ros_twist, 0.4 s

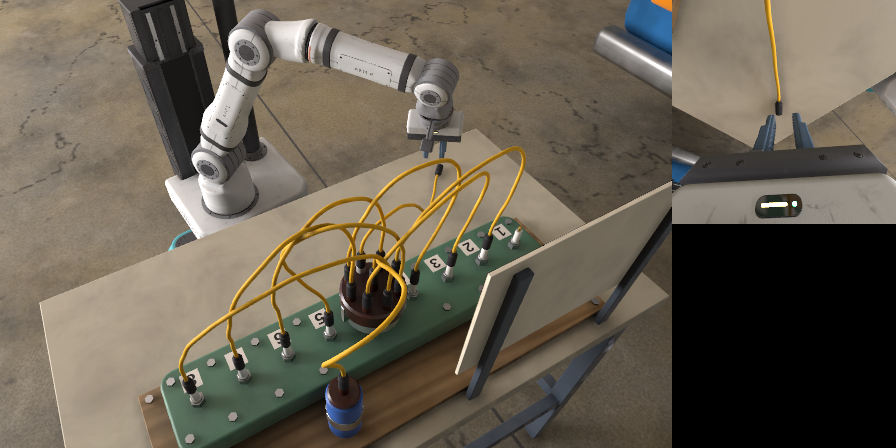R 489 352 95, -12 23 -97, -73 -68 -7, 24. Base. Camera 1095 -310 867, -55 36 -76, 57 82 -3

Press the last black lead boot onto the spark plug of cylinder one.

twist: {linear: {x: -0.020, y: 0.074, z: -0.095}, angular: {x: 0.25, y: 0.39, z: -0.23}}
gripper: {position: 0.024}
cmd_vel: {linear: {x: 0.000, y: 0.000}, angular: {z: 0.000}}
